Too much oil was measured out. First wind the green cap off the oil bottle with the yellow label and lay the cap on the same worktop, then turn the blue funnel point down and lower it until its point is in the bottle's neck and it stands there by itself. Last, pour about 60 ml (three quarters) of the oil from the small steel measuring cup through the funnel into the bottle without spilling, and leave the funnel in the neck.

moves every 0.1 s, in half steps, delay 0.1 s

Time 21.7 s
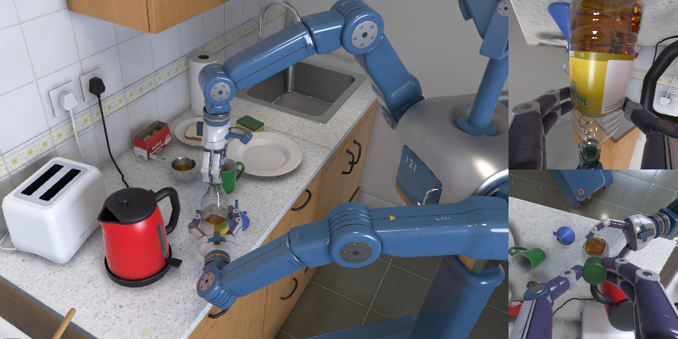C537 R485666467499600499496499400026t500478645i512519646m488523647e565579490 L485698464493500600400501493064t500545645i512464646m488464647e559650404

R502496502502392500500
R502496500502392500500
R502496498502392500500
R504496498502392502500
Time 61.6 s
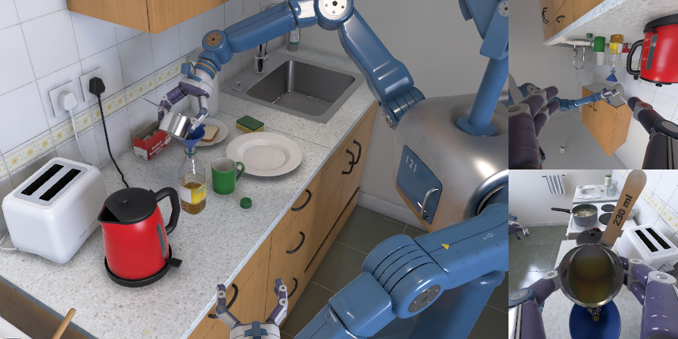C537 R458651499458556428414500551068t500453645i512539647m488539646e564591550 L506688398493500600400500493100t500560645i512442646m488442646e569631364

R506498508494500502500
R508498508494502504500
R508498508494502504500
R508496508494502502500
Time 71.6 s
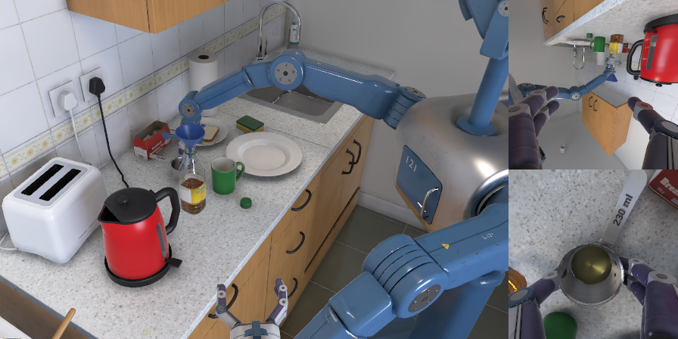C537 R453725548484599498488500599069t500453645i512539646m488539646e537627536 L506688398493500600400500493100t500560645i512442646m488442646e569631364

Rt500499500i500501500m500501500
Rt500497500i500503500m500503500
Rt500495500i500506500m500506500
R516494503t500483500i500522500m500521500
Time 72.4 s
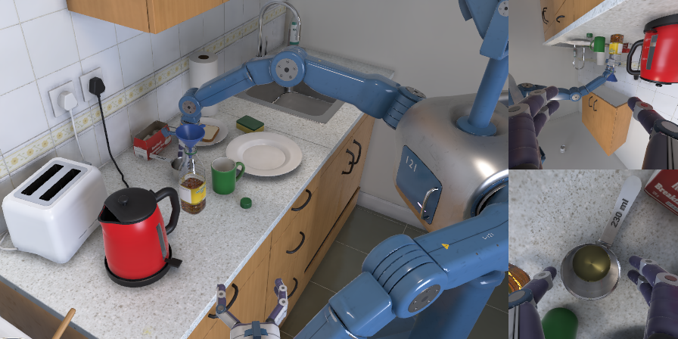C537 R453720549483599498488500599104t500438645i512559647m488559647e538623538 L506688398493500600400500493100t500560645i512442646m488442646e569631364

R545412512
R557402517
R563412521
R561430521500502498500
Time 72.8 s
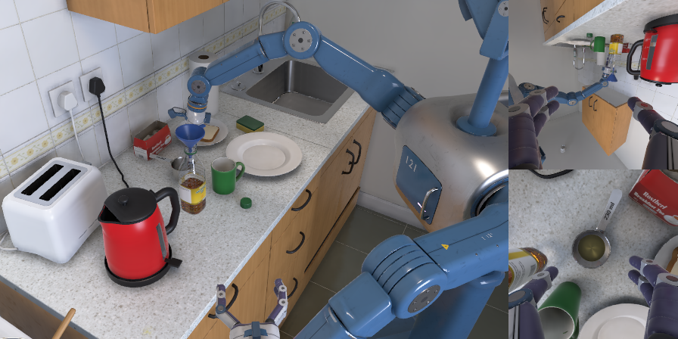C537 R461702550483598498488500599103t500439645i512559646m488560647e549607547 L506688398493499600400500493100t500560645i512442646m488442646e569631364

R549450518
R533470514
R520486509
R514494505
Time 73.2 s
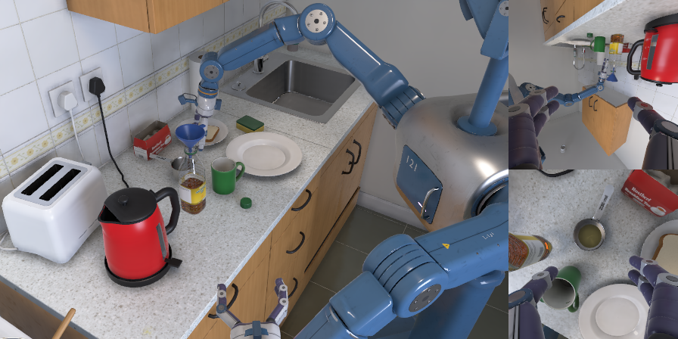C537 R467695552483599498488500599103t500439645i512559646m488560647e556602553 L506688398493500600400500493100t500560645i512442646m488442646e569631364

hold
hold
hold
hold
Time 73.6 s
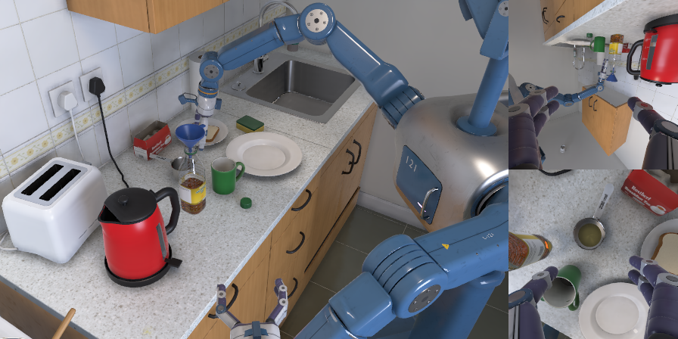C537 R467695552483599498488500599103t500439645i512559646m488560647e556602553 L506688398493500600400500493100t500560645i512442646m488442646e569631364

hold
hold
hold
hold
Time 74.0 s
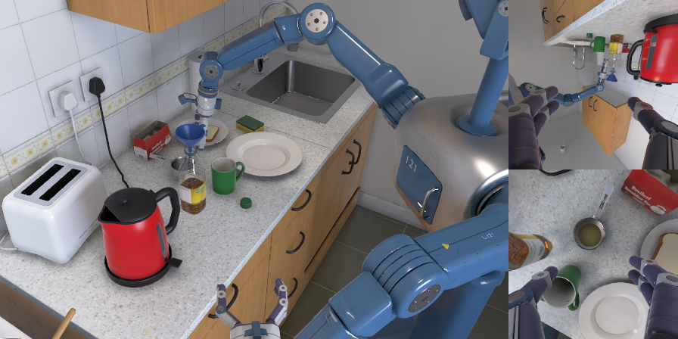C537 R467695552484599498488500599103t500439645i512559646m488560647e556602553 L506688398493500600400500493100t500560645i512442646m488442646e569631364

hold
hold
hold
hold
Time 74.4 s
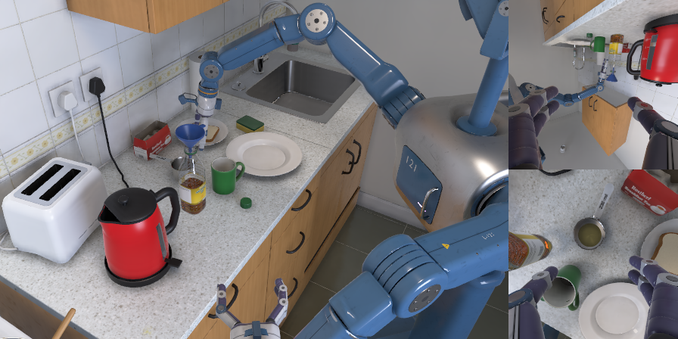C537 R467695552484599498488500599103t500439645i512559646m488560647e556602553 L506688398493500600400500493100t500560645i512442646m488442646e569631364

hold
hold
hold
hold
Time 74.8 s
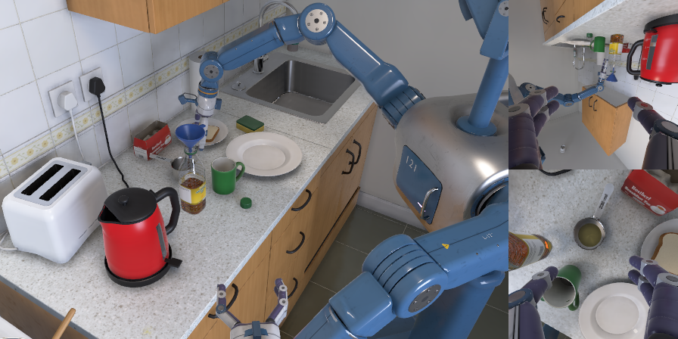C537 R467695552484599498488500599103t500439645i512559646m488560647e556602553 L506688398493500600400500493100t500560645i512442646m488442646e569631364

done
